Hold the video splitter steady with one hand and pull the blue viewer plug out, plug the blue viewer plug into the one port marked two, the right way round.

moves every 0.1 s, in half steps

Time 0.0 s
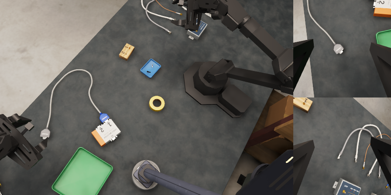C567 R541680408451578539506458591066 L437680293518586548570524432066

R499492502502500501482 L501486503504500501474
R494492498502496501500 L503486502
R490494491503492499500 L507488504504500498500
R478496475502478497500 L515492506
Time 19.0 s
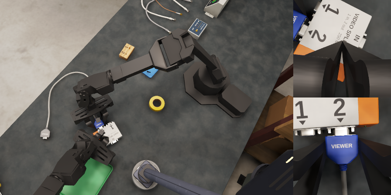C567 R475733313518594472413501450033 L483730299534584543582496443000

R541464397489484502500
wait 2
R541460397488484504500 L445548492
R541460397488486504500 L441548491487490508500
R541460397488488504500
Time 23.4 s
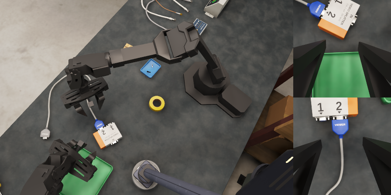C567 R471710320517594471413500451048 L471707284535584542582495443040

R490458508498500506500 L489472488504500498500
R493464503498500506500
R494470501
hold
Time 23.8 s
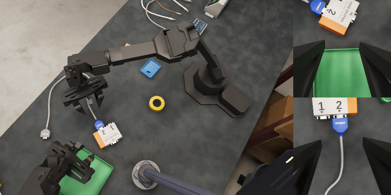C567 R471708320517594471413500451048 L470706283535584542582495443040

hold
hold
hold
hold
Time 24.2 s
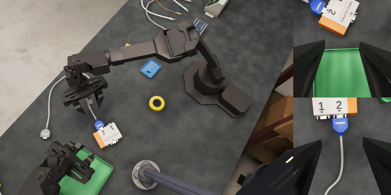C567 R471708320517594471413500451048 L470706283535584542582495443040

hold
hold
hold
hold
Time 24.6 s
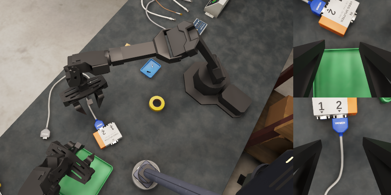C567 R471708320517594471413500451048 L470706283535584542582495443040

done
